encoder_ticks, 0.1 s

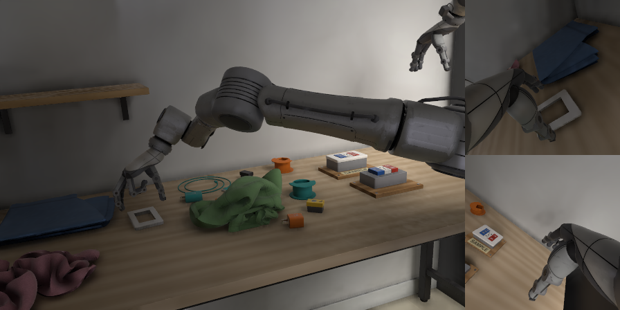R joints 90 68 -40 92 -101 101 -139, 606 -242 343, 0 0 -100, 100 0 0, 104, tips 9 -10 133, 25 112 135, 7 113 135, -11 113 131. L joints 91 71 -116 64 82 -74 108, 681 700 59, 1 0 -100, 7 -100 0, 96, tips 9 5 134, 26 -108 135, 7 -108 136, -11 -44 71. Torso joints 575. Base. Camera -336 789 427, 91 -33 -25, -36 -93 -7
3069,2825,1592,3100,897,3197,465,104,9,-10,133,25,112,135,7,113,135,-11,113,131,3087,2859,731,2781,2979,1205,3280,96,9,5,134,26,-108,135,7,-108,136,-11,-44,71,575,0,0,2048

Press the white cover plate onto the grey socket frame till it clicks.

3069,2824,1592,3099,897,3196,465,104,9,-10,133,25,112,135,7,113,135,-11,113,131,3071,2852,728,2784,2966,1212,3297,97,9,5,134,25,-107,135,7,-108,136,-11,-44,71,574,0,0,2048
